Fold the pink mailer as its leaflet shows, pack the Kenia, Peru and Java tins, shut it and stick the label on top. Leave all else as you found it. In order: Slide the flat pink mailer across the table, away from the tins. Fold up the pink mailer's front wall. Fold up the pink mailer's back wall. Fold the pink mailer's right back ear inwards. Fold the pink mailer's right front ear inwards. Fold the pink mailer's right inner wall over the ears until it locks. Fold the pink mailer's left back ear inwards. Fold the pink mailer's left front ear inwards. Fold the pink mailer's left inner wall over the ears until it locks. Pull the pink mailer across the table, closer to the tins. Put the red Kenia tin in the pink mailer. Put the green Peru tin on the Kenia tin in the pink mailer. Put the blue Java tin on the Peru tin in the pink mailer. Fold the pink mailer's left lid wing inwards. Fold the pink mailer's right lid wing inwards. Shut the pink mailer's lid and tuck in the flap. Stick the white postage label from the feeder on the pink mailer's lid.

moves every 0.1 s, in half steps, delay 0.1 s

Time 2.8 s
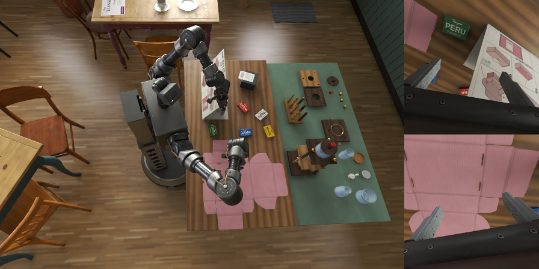C568 R560825340500600500467500595110e538744284 L537813427500600500467500595110e494712469

hold
R500496500 L500496500
R500488500e500488500 L500488500e500488500
R500478500e500476500 L500478500e500476500
R498466501e501464502 L498466501e501464502
R498456501e500458500 L498458501e500458500
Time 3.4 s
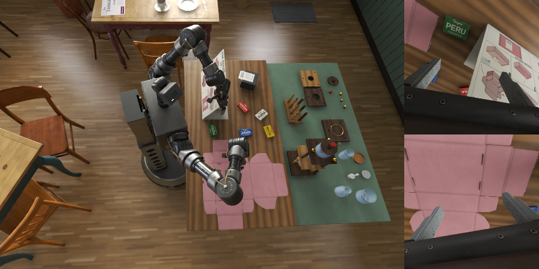C568 R561821339500600500468500595110e537740284 L537810427500600500467500595110e494707469

R500446500e497452500 L500446500e496452501
R500446500e497452500 L500444500e494452499
R500450500e497454500 L500448500e496454501
R498454501e500456500 L498456501e500456500
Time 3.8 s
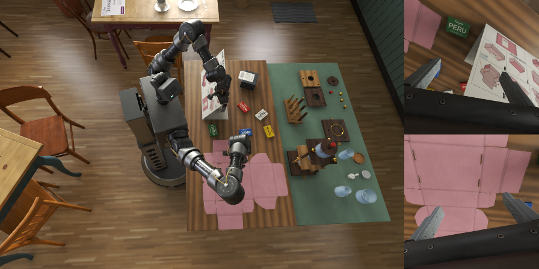C568 R561812339500600500468500595110e537732284 L537800427500600500467500595110e493700469

R500456500e500456500 L500458500e501456502
R500454500e500454500 L500456500e500456500
R500458500e500458500 L500458500e500458500
R498460501e500458500 L498458501e500458500
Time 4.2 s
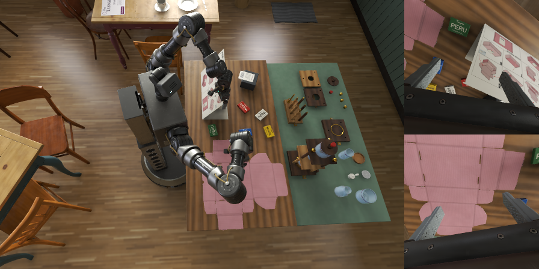C568 R561803339500600500468500595110e537723284 L537791427500600500467500595110e493691469

R498458501e500458500 L498458501e500458500
R500458500e500458500 L500458500e500458500
R500460500e502460499 L500460500e503460500
R500460500e503460500 L500460500e503458500
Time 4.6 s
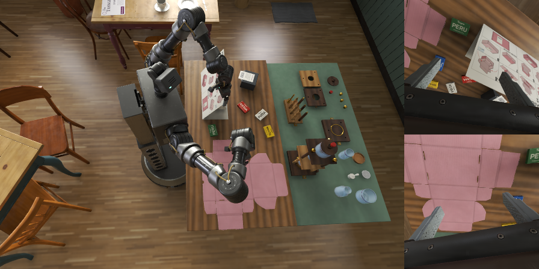C568 R560794340500600500467500595110e537715284 L537782427500600500468500595110e493682469

R500456500e500456500 L500456500e500456500
R500456500e500456500 L500456500e500456500
R498454501e500456500 L498456501e500456500
R498454501e500456500 L498456501e500456500
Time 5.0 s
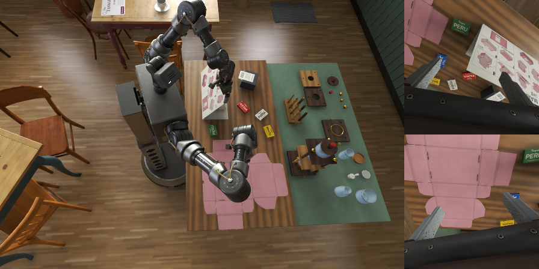C568 R561786339500600500468500595110e537706283 L537774427500600500467500595110e493674469

R500456500e500456500 L500456500e500456500
R500460500e501456502 L500460500e502458499
R500468500e503460500 L500468500e506460498
R500478500e506470501 L498478501e507470499
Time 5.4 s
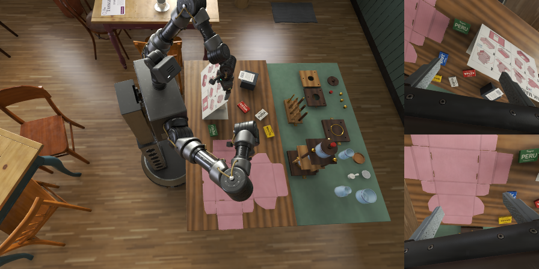C568 R560777339500600500468500595110e537697283 L537765427500600500467500595110e493665469

R500490500
hold
hold
hold
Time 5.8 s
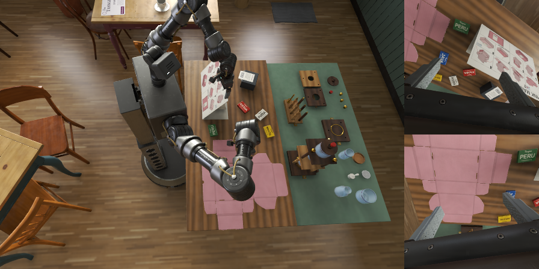C568 R560774340500600500467500595110e538693283 L537763427500600500468500595110e494661469

L500496500
hold
B500500502
B500500508
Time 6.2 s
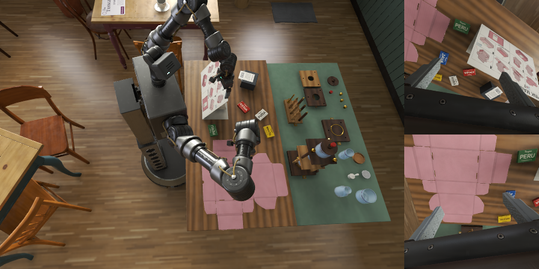C568 R560774339500600500467500595110e538693283 L537762427500600500467500595110e494661469

B500500518
B500500529
R501498504 B500500540
L499500506 B500500549
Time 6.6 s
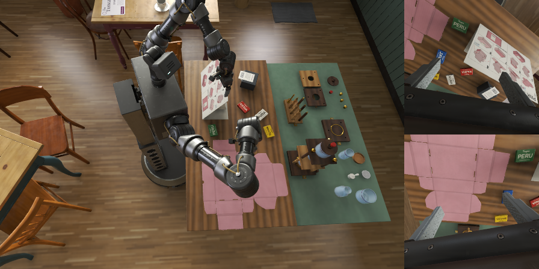C568 R563774345500600500463500593110e543693288 L536762431500600500463500593110e491661471

B500500557
R499500503 B500500564
B500500570
R499498503 B500500576
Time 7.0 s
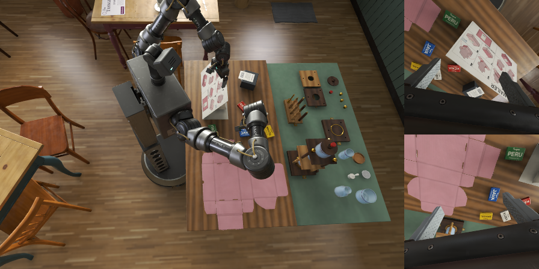C568 R571774365500600500449500586110e560693305 L530762446500600500449500586110e479661478

B500500579
B500500582
B500500584
L498500500 B500500583
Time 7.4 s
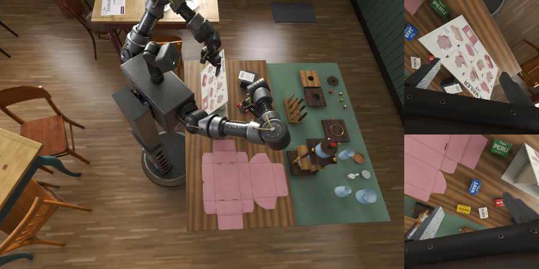C568 R576774395500600500431500572110e579693334 L517762464500600500431500572110e461661484

B500500583
B500500581
B500500575
B500500570
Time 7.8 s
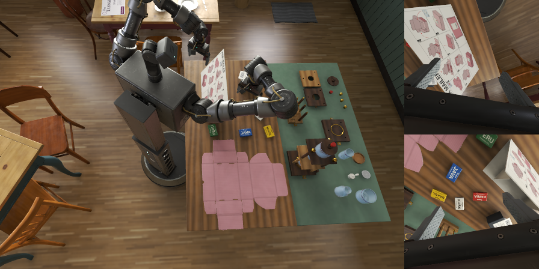C568 R574774426500600500416500554110e591693368 L500762480500600500416500554110e441661486

B500500563
B500500556
R500500498 B500500547
B500500538
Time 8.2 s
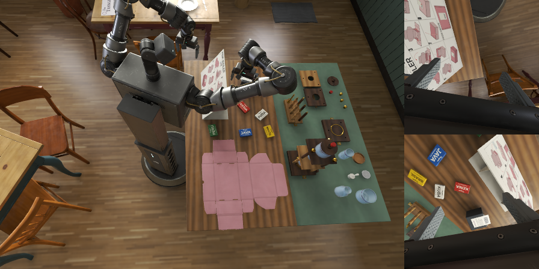C568 R567774450500600500407500537110e594693396 L484762489500600500407500537110e425661484

R501500496 B500500528
B500500517
L503498497 B499500508
B495500501
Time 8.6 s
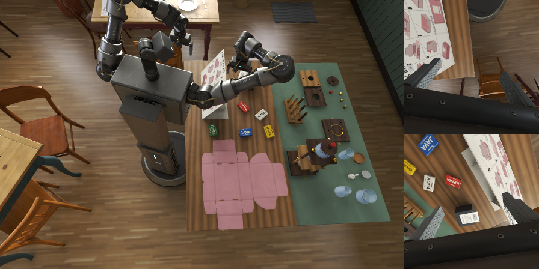C568 R562774460500600500404500529110e594693409 L476762492500600500404500529110e418661482

B486500499
B475500499
B465500500
R497496489 B456500500
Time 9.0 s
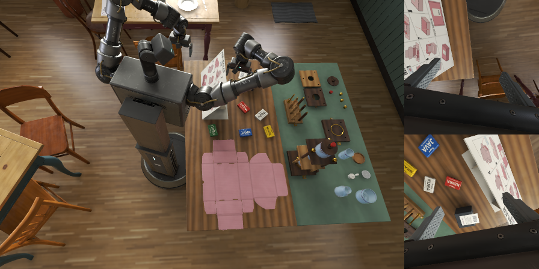C568 R561775457500600499404500528110e593693404 L476763488500600499404500528110e416661476

B448500500
R499498496 B441500500
L500500500 B435500500
B431500500
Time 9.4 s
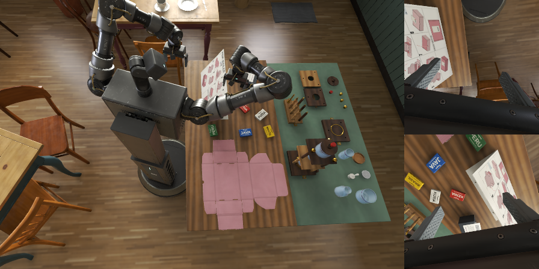C568 R555774436500600500404500528110e587693384 L469762467500600500404500528110e410661456

B429500500
B429500500
B430500500
B433500500
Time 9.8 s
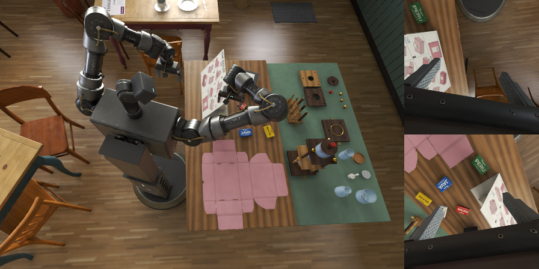C568 R546774407500600500404500528110e579693356 L461762439500600500404500528110e402661428

B437500500
B443500500
B450500500
B458500500
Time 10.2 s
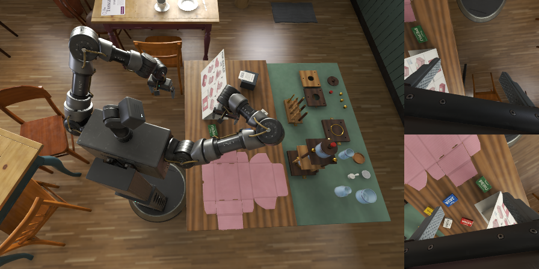C568 R539774382500600500404500528110e571693331 L453762413500600500404500528110e395661403

B468500500
B477500500
B489500500
B497500498
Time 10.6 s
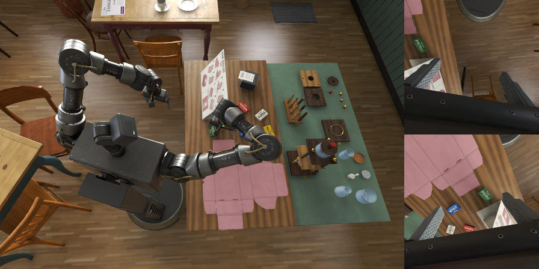C568 R534774367500600500404500528110e567693317 L449762399500600500404500528110e390661389

B500500492
B501500483
B501500473
L502498492 B500500464
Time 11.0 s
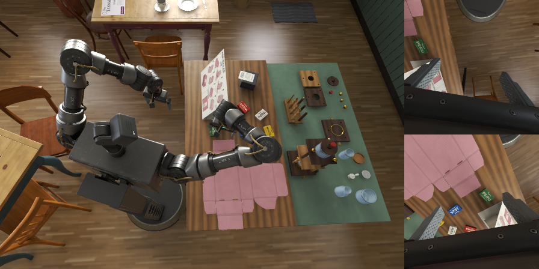C568 R536774365500600500405500530110e567693313 L451762399500600500405500530110e392661389

R501500494 B499500457
R501500496 B500500450
B500500444
B500500437
